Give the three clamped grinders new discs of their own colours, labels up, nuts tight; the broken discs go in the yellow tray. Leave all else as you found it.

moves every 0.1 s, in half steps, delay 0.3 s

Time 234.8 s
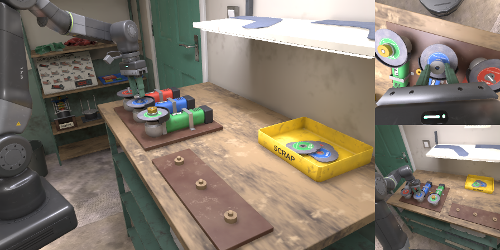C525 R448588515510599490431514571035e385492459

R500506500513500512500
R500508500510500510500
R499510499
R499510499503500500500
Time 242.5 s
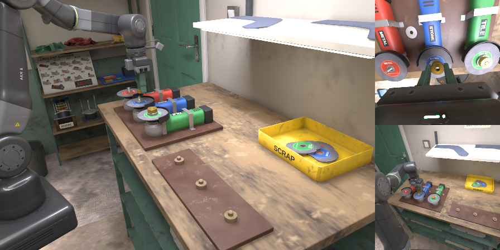C525 R450584515500600500554500416031e387491456

hold
hold
R499500499501500501500
R499502499506500505500
R500504497512500508500
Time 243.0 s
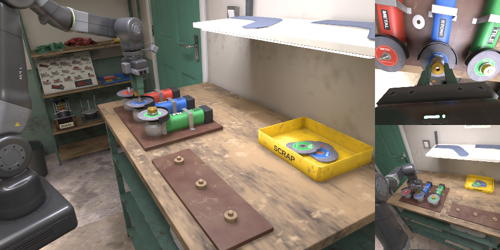C525 R448586515500600500562500421031e386491457

R501504496515502511500
R500504497515500511500
R500504497510500507500
R499502499
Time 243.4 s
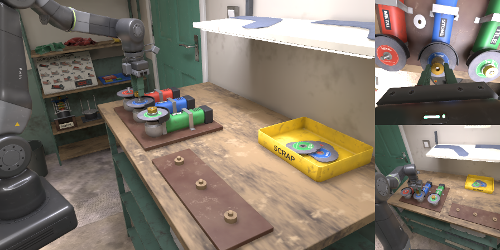C525 R449587515496600505562507422031e387491455

R497500500
R496500502
hold
R496500502
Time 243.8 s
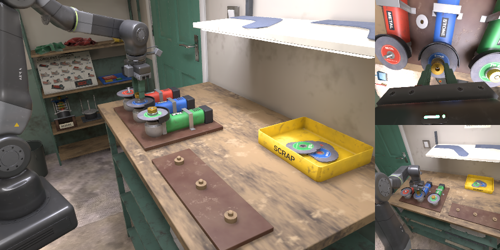C525 R449588515492599511561514422031e388491455

R497502500494500497500
R497504500488500492500
R499506501485500489500
R499506499487500488500
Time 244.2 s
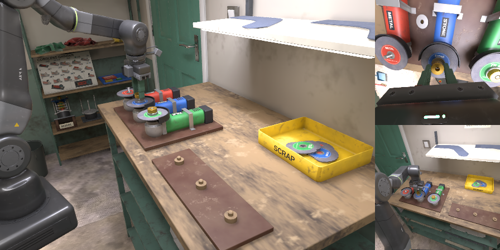C525 R448588515492599510561513422031e388491455

R499506499493500493500
R499504499
R499502499500500500500
hold
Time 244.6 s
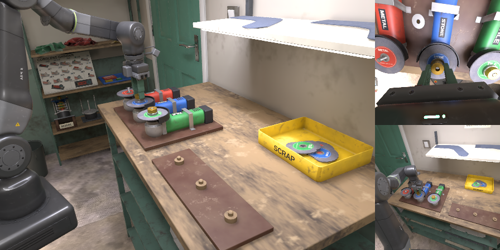C525 R448589515500600500562500421031e387492458

hold
R499500499500546500500
R499502499500592500500
R499502499500610500500
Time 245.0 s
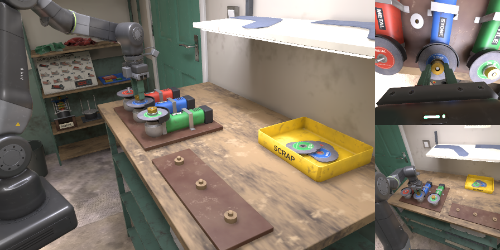C525 R448590515500600500561500421030e387492458

R499502499500612500500
R499502499500614500500
R499502499500614500500
R499502499500612500500
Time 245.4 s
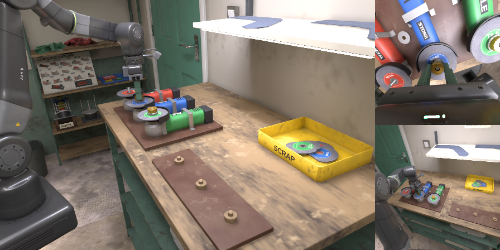C525 R448590515500600500493500400030e387492458

R499502499500612500500
R499502499500612500500
R499502499500612500500
R499502499500614500500
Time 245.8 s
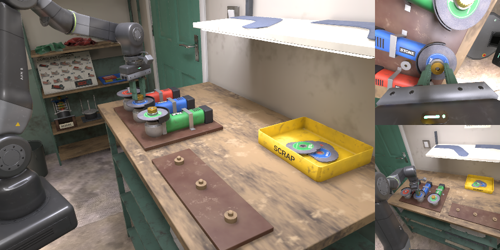C525 R448590515500600500422500438030e387492458

R499502499500614500500
R499502499500612500500
R499502499500612500500
R499502499500614500500
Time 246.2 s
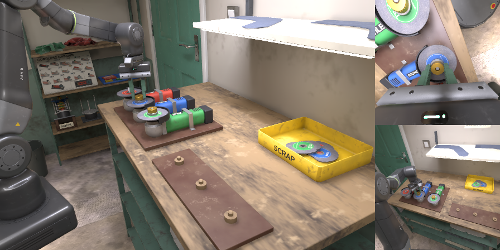C525 R448590515500600500401500516030e387492458

R499502499500614500500
R499502499500612500500
R499502499500612500500
R499502499500614500500
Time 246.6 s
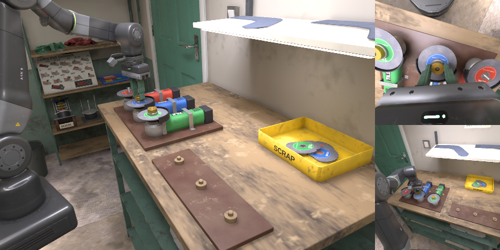C525 R448590515500600500445500583030e387492458

R499502499500614500500
R499502499500612500500
R499502499500612500500
R499502499500612500500
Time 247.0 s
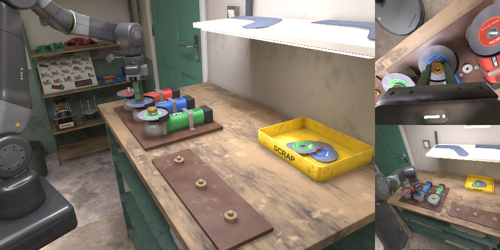C525 R448590515500600500524500597030e387492458

R499502499500612500500
R499502499500614500500
R499502499500614500500
R499502499500612500500
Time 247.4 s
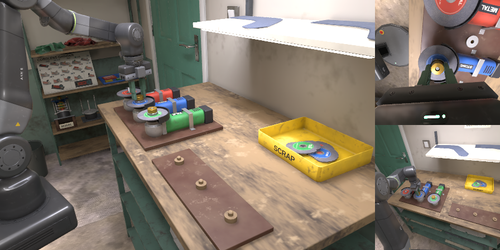C525 R448590515500600500587500549030e387492458

R499502499500604500500
R499500499500568500500
hold
hold
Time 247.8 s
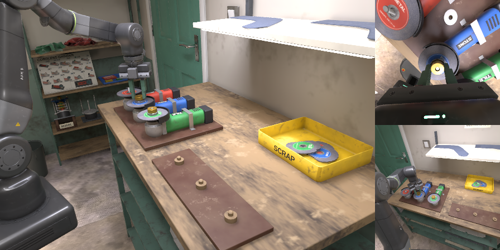C525 R448590515500600500596500471030e387492458

R499500499500500500500
R499502499500500500511
hold
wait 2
R499498499500492500500
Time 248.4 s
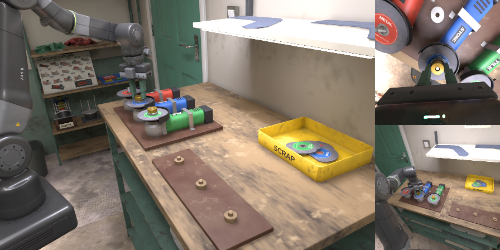C525 R448590515500600500592500460030e387492458

R499498499500452500500
R499498499500410500500
R500498497500388500500
R500498497500384500500
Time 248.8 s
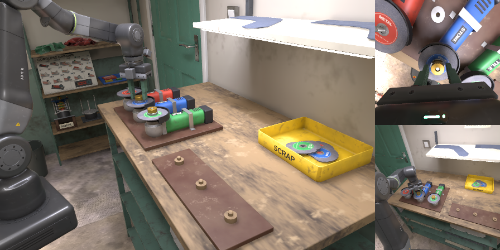C525 R448590515500600500594500466041e387492458

R499498499500384500500
R499500499500384500500
R499500499500384500500
R499498499500384500500
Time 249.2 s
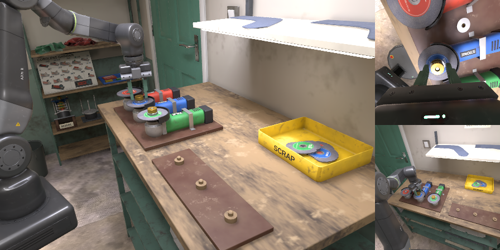C525 R448590515500600500590500544041e387492458

R499498499500382500500
R499498499500382500500
R500500497500384500500
R500498497500384500500
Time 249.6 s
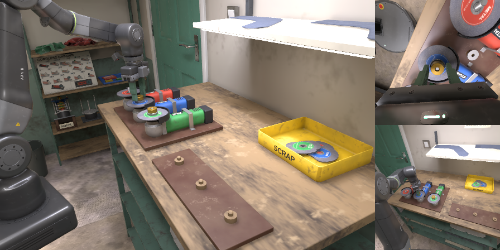C525 R448590515500600500526500597041e387492458

R499498499500384500500
R499498499500384500500
R499500499500382500500
R499500499500382500500
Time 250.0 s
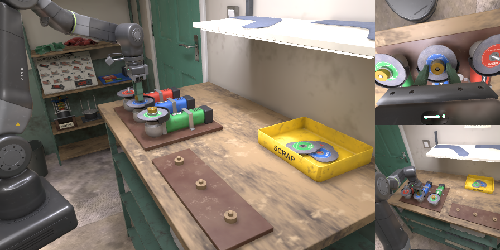C525 R448590515500600500444500583041e387492458

R499498499500384500500
R499498499500384500500
R499498499500384500500
R499500499500384500500
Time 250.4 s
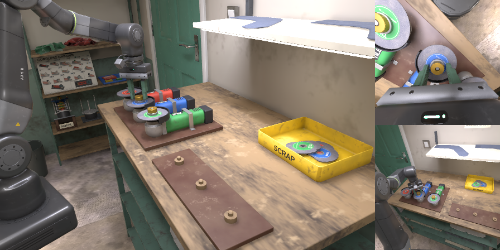C525 R448590515500600500401500511041e387492458

R500500497500384500500
R500498497501390499460
R499498499501430499500
R499498499500474500500
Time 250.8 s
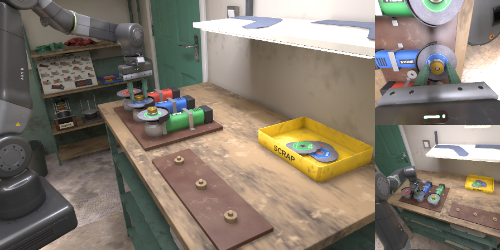C525 R448590515499600500426500433041e387492458

hold
hold
hold
R499498499500508500500
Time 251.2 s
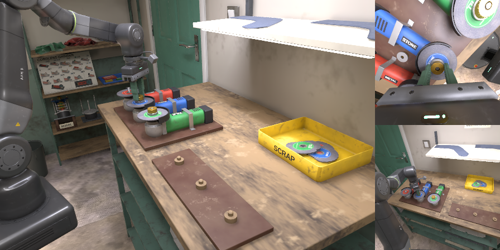C525 R448590515500600500460500408031e387492458

R499498499500548500500
R499498499500590500500
R499498499500612500500
R499498499500616500500
R499498499500618500500
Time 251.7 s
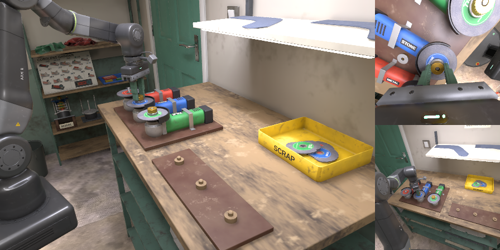C525 R448590515500600500440500420030e387492458

R499498499500618500500
R499498499500616500500
R499498499500616500500
R499498499500616500500
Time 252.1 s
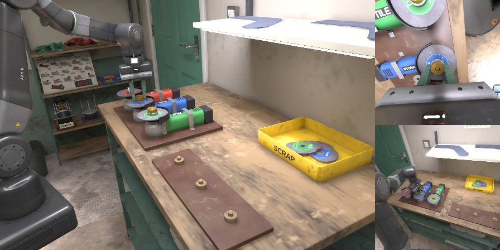C525 R448590515500600500400500493030e387492458

R499498499500616500500
R499498499500618500500
R499498499500618500500
R499498499500616500500
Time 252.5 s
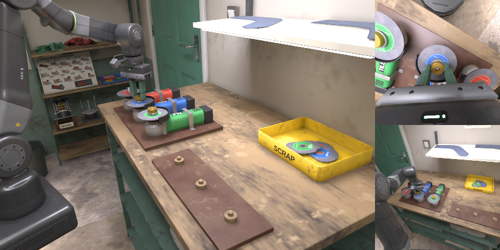C525 R448591515500600500429500570030e387492458

R499498499500616500500
R499498499500618500500
R499498499500618500500
R499498499500616500500
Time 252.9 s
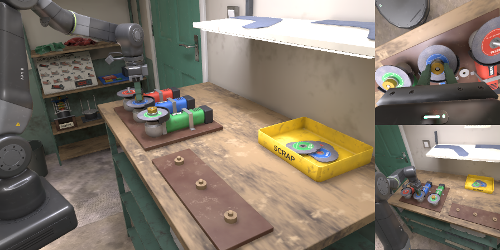C525 R448591515500600500507500600030e387492458

R499498499500616500500
R499498499500616500500
R499498499500618500500
R499498499500618500500
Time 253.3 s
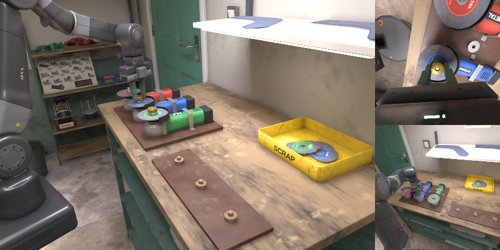C525 R448591515500600500580500560030e387492458

R499498499500608500500
R500498500500568500500
R500498500500526500500
hold
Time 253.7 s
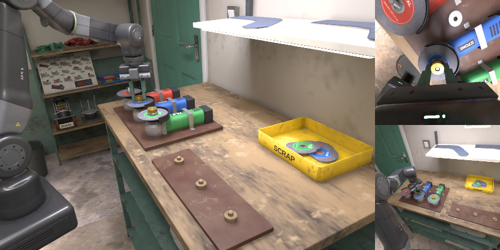C525 R448591515500600500598500479030e387492458

hold
R500498500500500500511
hold
hold
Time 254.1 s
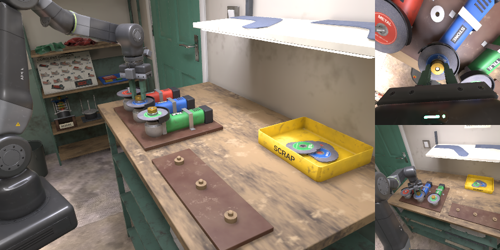C525 R448591515500600499591500459030e387492458

hold
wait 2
R497500497501492499500
R497500497501452499500
R499498499500408500500
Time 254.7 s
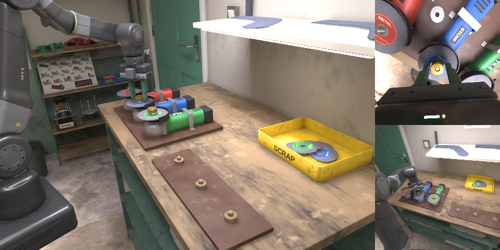C525 R448591515500600499591500460041e388492458

R499498499500388500500
R499498499500384500500
R499498499500384500500
R499498499500384500500
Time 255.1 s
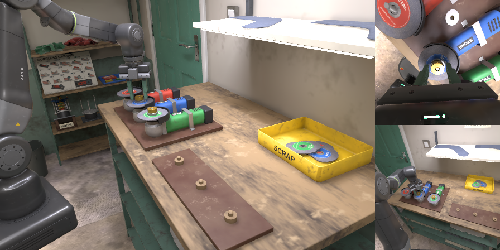C525 R448591515500600500599500513041e387492458

R499500499500384500500
R500498497500382500500
R500498497500382500500
R499498499500384500500
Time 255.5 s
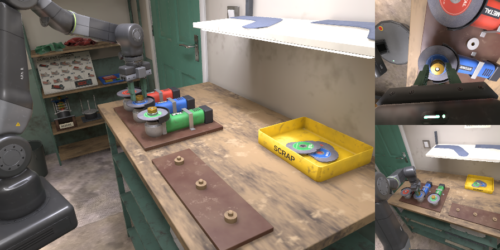C525 R448591515500600500555500583041e387492458

R499500499500384500500
R499500499500384500500
R499498499500384500500
R499498499500384500500
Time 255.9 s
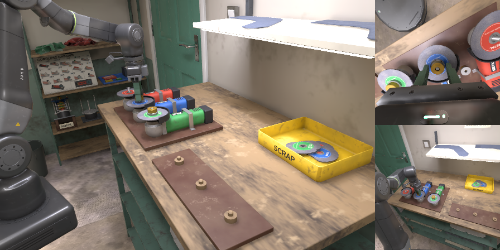C525 R448591515500600500473500596041e387492458

R499498499500382500500
R499500499500382500500
R499498499500384500500
R499498499500384500500
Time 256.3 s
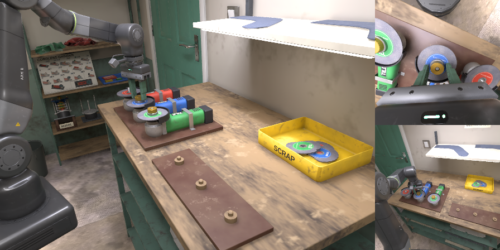C525 R448591515500600500409500542041e387492458

R500498497500384500500
R501500499501384499500
R500500500501384499500
R499498499500390500460
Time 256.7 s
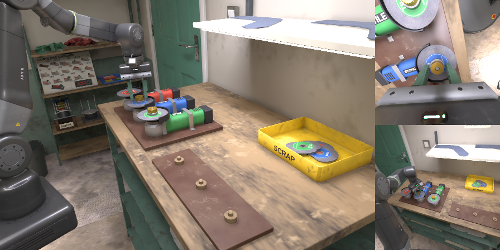C525 R448591515499600500409499459041e387492458

R499498499500430500500
R499498499500474500500
hold
hold
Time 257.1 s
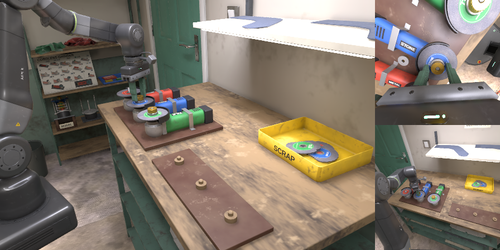C525 R448591515500600500458500409041e387492458

hold
R499500499501508499500
R499500499501548499500
R499500499500590500500
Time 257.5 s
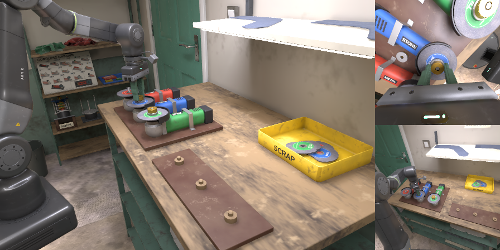C525 R448591515500600500460500408030e387492458

R499500499500612500500
R499500499500616500500
R499500499500616500500
R499500499500618500500
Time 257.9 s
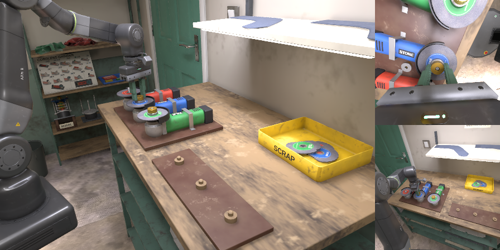C525 R448591515500600500418500443030e387492458

R499500499500618500500
R499500499500616500500
R499500499500616500500
R499500499500618500500
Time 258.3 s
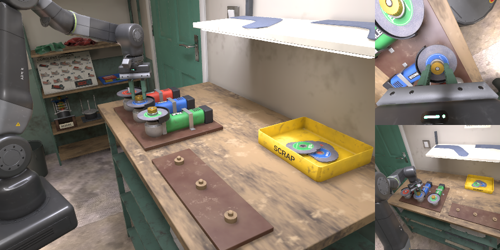C525 R448591515500600500403500525030e387492458

R499500499500618500500
R499500499500616500500
R499500499500616500500
R499500499500616500500
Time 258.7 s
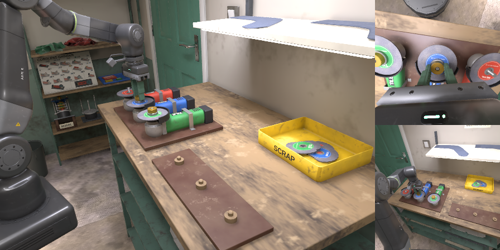C525 R448591515500600500455500589030e387492458

R499500499500618500500
R499500499500618500500
R499500499500616500500
R499500499500616500500
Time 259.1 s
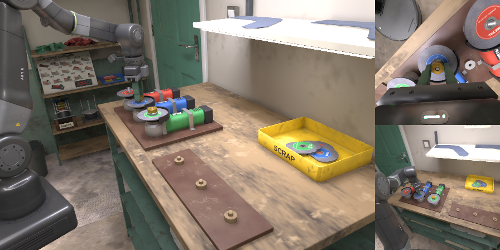C525 R448591515500600500538500592030e387492458

R499500499500616500500
R499500499500618500500
R499500499500618500500
R499500499500608500500
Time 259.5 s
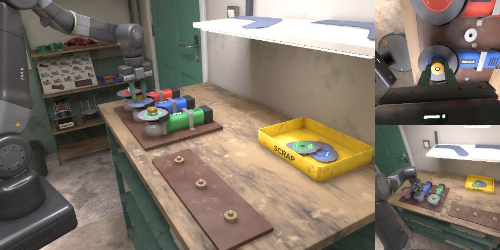C525 R448591515500600500595500532030e387492458

R500498500500568500500
R500498500500526500500
hold
R500498500500500500500
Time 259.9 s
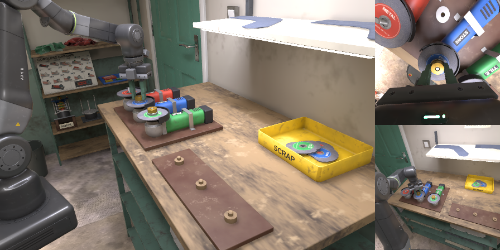C525 R448591515500600500592500462030e387492458

R500498500500500500511
hold
hold
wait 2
R499500499
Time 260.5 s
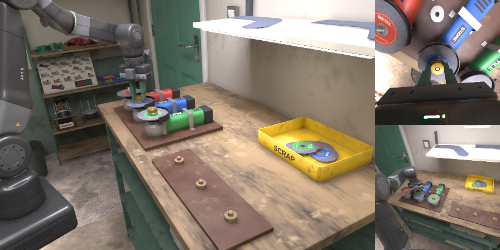C525 R448591515500600500591500460030e387492458

R499500499500492500500
R499500499500452500500
R499498499500410500500
R499498499500388500500
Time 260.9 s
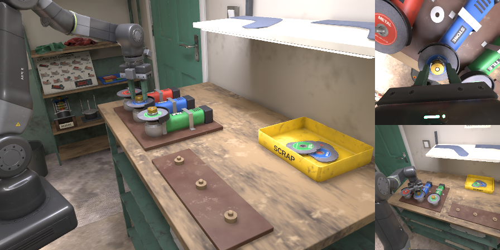C525 R448591515500600500592500460041e387492458

R499498499500384500500
R499498499500382500500
R499498499500382500500
R499498499500384500500
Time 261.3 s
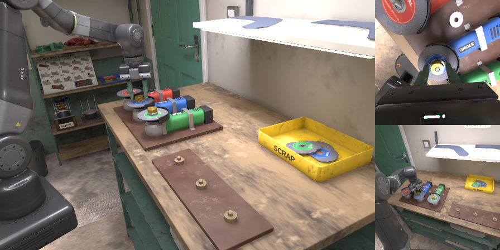C525 R448591515500600500597500524041e387492458

R500500497500384500500
R500500497500384500500
R499498499500384500500
R499498499500384500500
